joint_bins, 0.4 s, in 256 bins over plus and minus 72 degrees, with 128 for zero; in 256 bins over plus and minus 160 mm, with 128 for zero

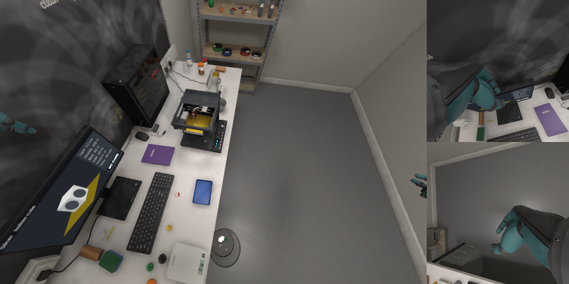R joints 122 103 -123 82 -80 61 -78, 468 -677 476, 70 55 -45, -8 -58 -81, 17, tips 15 24 124, 15 69 125, 6 43 75, -10 40 66. L joints 33 127 -24 122 91 -86 116, 361 549 655, 22 -10 -97, 11 -99 13, 9, tips 15 -30 124, 15 -64 126, 6 -44 74, -10 -40 65. Torso joints 566. Base. Camera 226 10 974, 49 8 -87, 16 -99 0

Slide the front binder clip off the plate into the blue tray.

128 128 128 128 128 128 128 44 128 128 128 128 128 128 128 128 128 128 128 128 128 128 128 128 128 128 128 22 128 128 128 128 128 128 128 128 128 128 128 128 128 128 129 153
